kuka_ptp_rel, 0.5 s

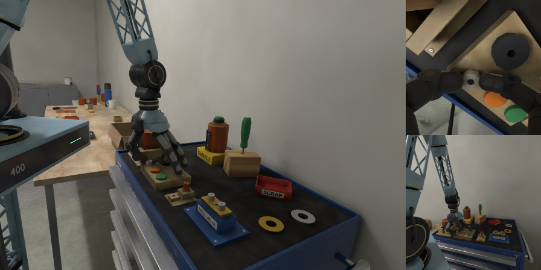R joints -32 17 7 144 -13 18 63, 369 233 34, 4 -1 -100, 97 -22 5, 17, tips 0 -24 158, 30 105 171, 0 17 159, -30 107 170. Torso joints 583. Camera 556 -480 339, -3 96 -27, 100 5 7

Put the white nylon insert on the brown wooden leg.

PTP_REL {A1 1.14, A2 -4.11, A3 2.04, A4 -1.33, A5 3.67, A6 5.60, A7 -1.15}
GRIP(2.5)
SET_thumb({thumb_x 0.0, thumb_y -1.1, thumb_z 0.5})
SET_index({index_x 0.0, index_y 6.2, index_z -3.9})
SET_middle({middle_x 0.0, middle_y 1.9, middle_z 0.5})
SET_ring({ring_x 0.0, ring_y 4.9, ring_z -3.2})
